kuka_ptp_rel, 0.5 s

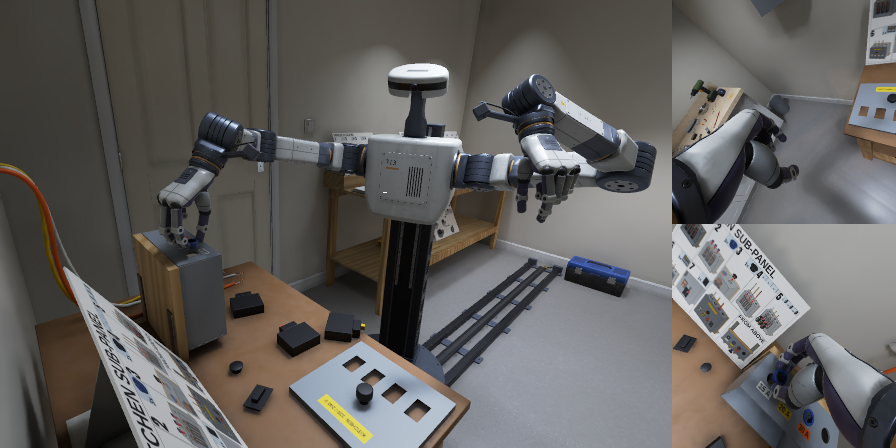R joints 100 32 -89 59 -107 69 -145, 758 -258 247, 0 -1 -100, 99 -10 0, 21, tips 15 27 124, 24 63 125, 6 63 125, -10 41 59, -22 41 53. L joints 113 64 -81 114 74 -105 73, 500 330 339, 0 0 -100, -87 -50 0, 26, tips 15 -19 125, 15 -75 125, 6 -43 74, -10 -40 66, -22 -39 59. Torso joints 636. Base. Camera 1197 251 497, -86 -39 -32, -43 90 4

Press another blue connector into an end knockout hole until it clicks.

R: PTP_REL {A1 -1.21, A2 0.45, A3 -0.37, A4 0.91, A5 -0.71, A6 -1.20, A7 0.91}
R: GRIP(6.0)
L: GRIP(25.8)
